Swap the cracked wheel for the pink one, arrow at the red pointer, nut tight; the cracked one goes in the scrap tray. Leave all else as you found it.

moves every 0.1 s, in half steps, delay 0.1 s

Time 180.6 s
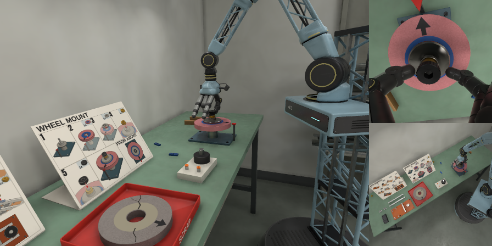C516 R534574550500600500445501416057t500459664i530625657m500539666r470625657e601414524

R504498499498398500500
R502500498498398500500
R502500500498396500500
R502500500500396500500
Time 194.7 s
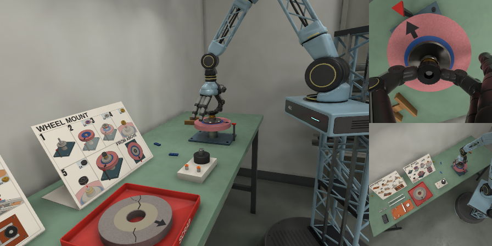C516 R534575550500600500412499452035t500467659i530599675m500526659r470599675e600414524

R502496500502606498500
R502498500502604498500
R502498500502604498500r500499500e486498472
R502496500500604498500
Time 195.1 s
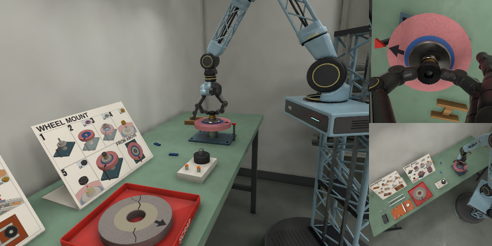C516 R533575551499600500403499525036t500467659i530595676m500526659r470597676e596414517

R502498500500606498500
R502498498500606500500r500498501
R502496498500604500500
R502496498500604498500
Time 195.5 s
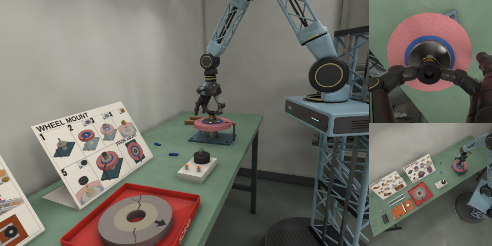C516 R534575551499600501447499585036t500467659i530595676m500526659r470596676e593414511

R500498498500606498500
R500498498500606500500
R500496498500604500500
R500496498500604500500
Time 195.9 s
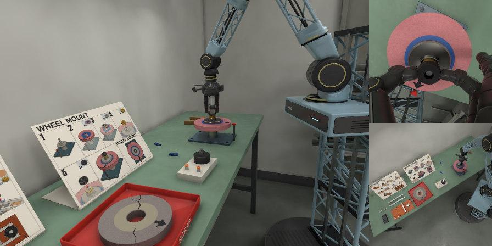C516 R534575551500600501519499598036t500467659i530595676m500526660r470594677e589414505

R500498498500606500500
R498498498500606500500
R498496498500604500500
R498496498500604500500
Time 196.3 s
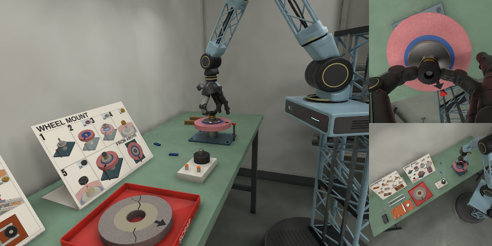C516 R535575551500600501581500559036t500467659i530595676m500526660r470594677e585416497

R498498498502606500500e481508465
R498498498502594500500e478510462
R498498498500572500500
R498498500500548500500
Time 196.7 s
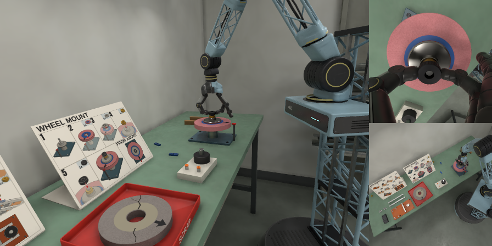C516 R535575550500600501600500492036t500467658i530595676m500527660r470594677e580417490

R500500502500484500500
hold
hold
hold
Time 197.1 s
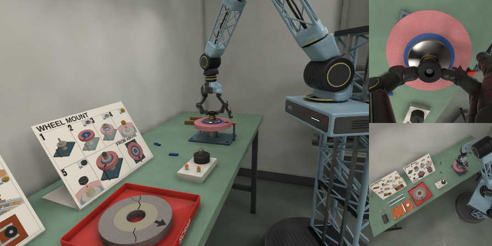C516 R535575549501600500599499488035t500468657i530595676m500526661r470594677e579418489

hold
R500500502500500500500
hold
hold
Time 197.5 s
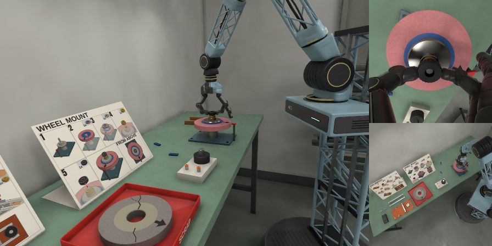C516 R534575549501600501599499487035t500468657i530595676m500526661r470594677e579418488

hold
hold
R500500500500500500500
hold
hold
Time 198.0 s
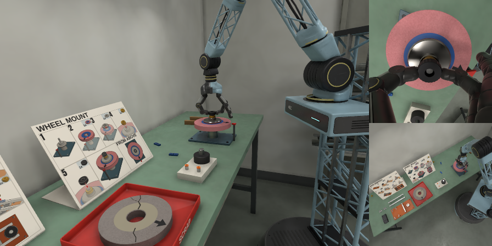C516 R534575549501600501599499486035t500468657i530595676m500526661r470594677e579418488

hold
R501500504500496502500t500510496m500482493
R502498509502492502500t500502499m500496499
R502498509502492502500t500499500m500499500
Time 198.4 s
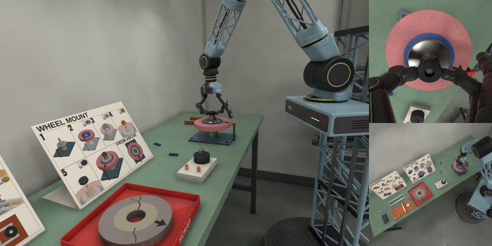C516 R535575549501600500599499487036t500468657i530595676m500527661r470594677e579418488

R501500506500492502500m500501500
R501500506500476502500t500500499
R501500506500456500500t500499500
R502498502498428500500t500496500m500502499
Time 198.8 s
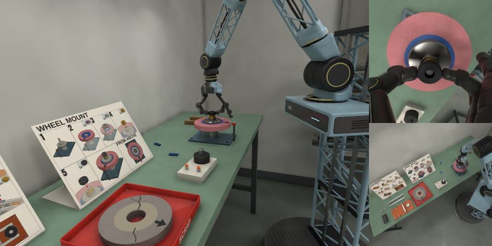C516 R535575550500600501600500500040t500466657i530595676m500529661r470594677e580418490

R500498502498408500500t500492506i500513493m500508501r500514493
R500498502498398500500t500488510i500517491m500513505r500519490
R500498502498398500500t500495507i500517490m500510505r500518489
R498498500498398500500t500500502i500516489m500504504r500513491
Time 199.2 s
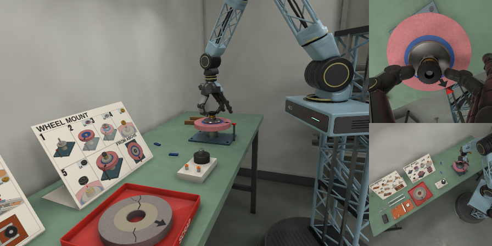C516 R535575551501600501580499560058t500457664i530608669m500538664r470609670e584416496

R500498502498400500500t500504497i500513490m500499501
R500500500498418500500t500503497i500510492r500507494
R500500500498440500500t500502498i500506495r500505496
R500500500500468502500t500500499r500505496
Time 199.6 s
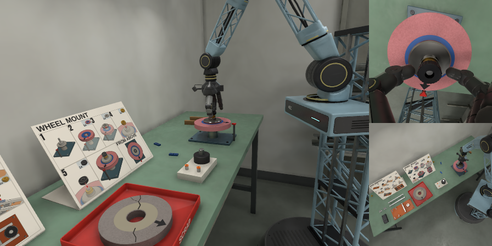C516 R534574551501600501528499596057t500459664i530622659m500539666r470616665e588415502

Rr500506495
Rt500500501
Rr500505496
Rt500502498m500498497r500506495
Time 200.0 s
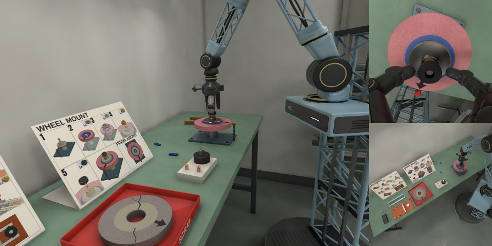C516 R534574551500600501519499598056t500459663i530624657m500539666r470619662e589414504

Rt500505494m500494494
R500500500500502500500
Rm500495497
R500500500500504500500m500496499
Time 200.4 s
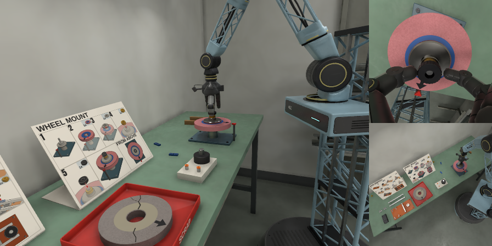C516 R534574551500600501520499598046t500464659i530624657m500534661r470623658e589414504

Rt500501500m500495500
R500500500500504500500t500502501m500495500
R500500500500504500500t500503501m500495500
R500500500500504500500t500501501m500495498r500501499
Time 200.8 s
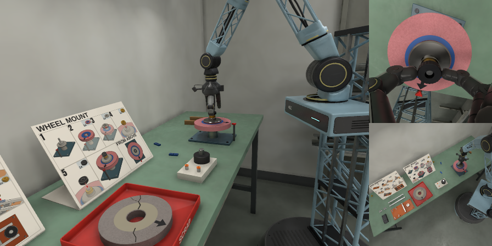C516 R534574551500600501522499598041t500465658i530624657m500529661r470623658e588414503

R500500500500508500500t500507498i500495505m500486493r500498502
R500500500500516500500t500514495i500493506m500477488r500494505
R500500498500524500500t500516494i500493506m500475487r500491507
R500498498500530500500t500517492i500492506m500473486r500490507
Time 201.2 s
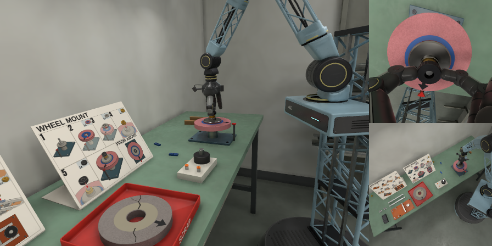C516 R534575551500600501530499595037t500467658i530620661m500527659r470619662e588414503

R500498500500534500500i500492506m500473487r500493505
R500498500500536500500t500516493i500492506
R500498498500536498500i500492505r500501499
R502498498502536500500i500492505
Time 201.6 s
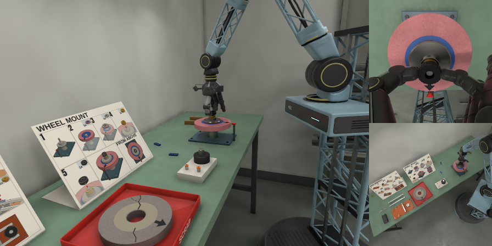C516 R534574551500600500550500586036t500468658i530611668m500527659r470606671e587415501

R500498500502528500500
R500498500500520500500i500493504r500504498
R500500500500492500500
hold
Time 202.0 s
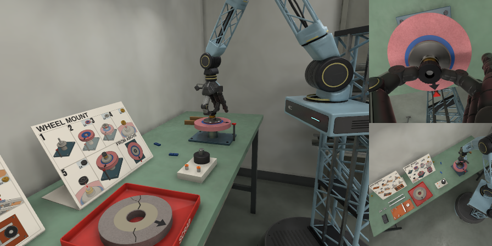C516 R534574551500600501562499578036t500468658i530603673m500527660r470605672e586415499

Rt500516492i500497501
Ri500497501r500499500
hold
Rt500514494i500497501m500476489r500499501
Rt500506498i500499500m500489497r500501500
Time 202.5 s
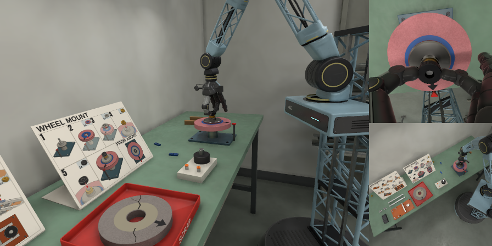C516 R534574551500600501558499582036t500468658i530598675m500527660r470606671e586415499

R500498500t500499500i500502499m500499500
Rm500500501
Rm500500499
Rt500500499m500500499
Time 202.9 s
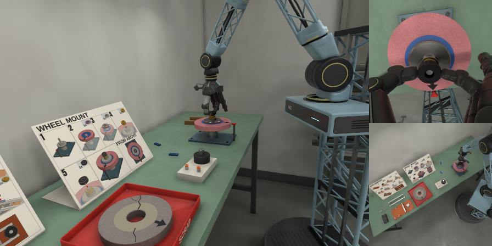C516 R534574551500600501558499582040t500465658i530599674m500529660r470607671e586415499

Rt500498499m500501499
Rt500494503i500506497m500507500r500504497
Rt500490509i500515491m500512506r500506496
Rt500488513i500516490m500513511r500513490
Rt500490515i500516489m500507513r500513490
Rt500492510i500513491m500507512r500508493
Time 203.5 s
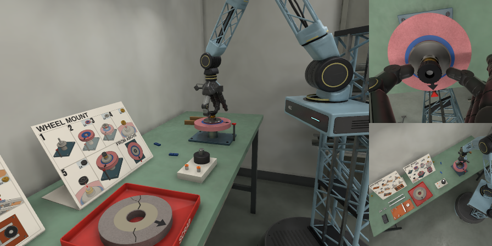C516 R534574551500600501558499581064t500455667i530612666m500542668r470613666e586415499

Rt500497506i500509493m500505508r500505496
Ri500506495r500505496
Rt500502500
Rr500505496
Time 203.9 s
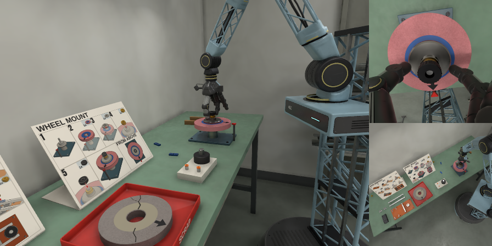C516 R534574551500600501558499581076t500449676i530623658m500548678r470619662e586415499

Rt500501499r500504496
hold
Rt500499500r500504497
Rr500503497
Rr500504496
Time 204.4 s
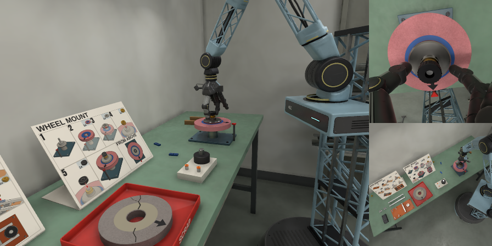C516 R534574551500600501558499581075t500450676i530624657m500548678r470621660e586415499

Rr500502498
Rr500501499
R500492500
R500482500
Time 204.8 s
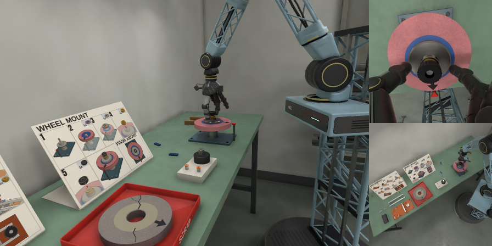C516 R534574551500600501558499581075t500450676i530624657m500548678r470625657e586415499

R500472500
R500464500
R502444498502500502500
R507426495504500509500
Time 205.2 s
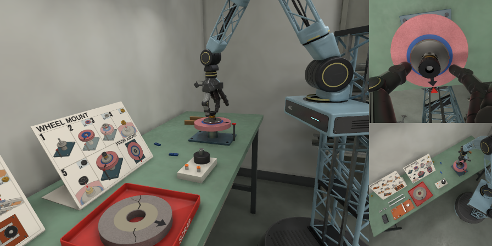C516 R534569551500600501558499581075t500450676i530624657m500548678r470625657e590413498

R516422491510500519500
R522434486515500526500
R524442485518500529500
R526444485520500531500
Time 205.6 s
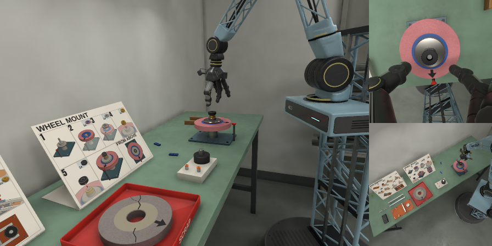C516 R537555549488599508558501581075t500450676i530624657m500548678r470625657e609405493

R526446485519500533500
R526452485519500533500
R521460488516500528500
R515470489512500521500
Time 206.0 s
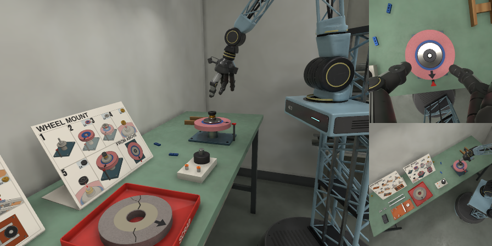C516 R541543547466592521558503582075t500450676i530624657m500548678r470625657e636400490

R508482494508500512500
hold
hold
hold
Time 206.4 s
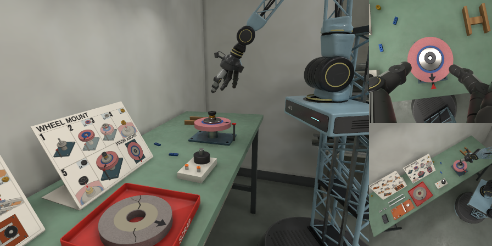C516 R543539545457586526557504582075t500450676i530624657m500548678r470625657e648399490

hold
hold
hold
hold
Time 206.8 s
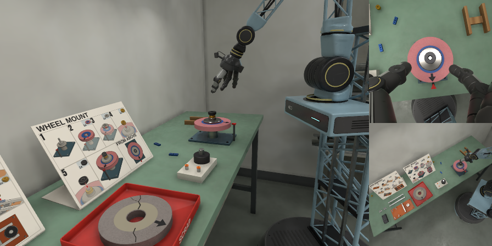C516 R543539545457587526557504582075t500450676i530624657m500548678r470625657e648399490

hold
hold
hold
hold
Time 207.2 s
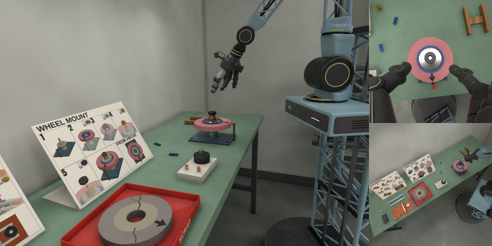C516 R543539545457587526557504582075t500450676i530624657m500548678r470625657e647399490

done
